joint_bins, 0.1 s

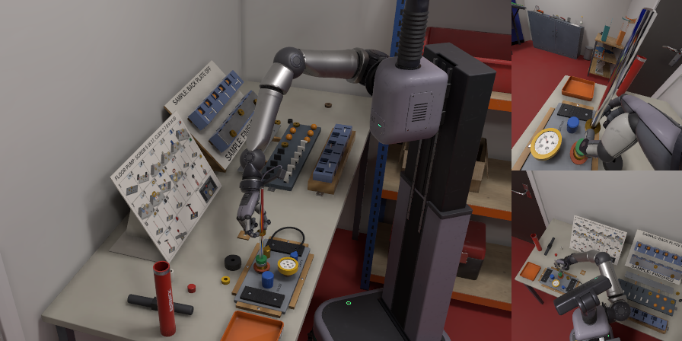R joints 107 -2 32 78 41 -14 -57, 510 148 139, -33 38 -86, 81 58 -5, 11, tips 15 22 91, 15 53 92, 5 37 57, -8 35 51. Torso joints 823. Base. Camera 883 1351 1126, -24 -81 -53, -96 28 0

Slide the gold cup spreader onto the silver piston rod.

117 128 129 120 126 128 125 23 128 128 128 128 128 128 128 128 128 128 128 128 128 128 128 128
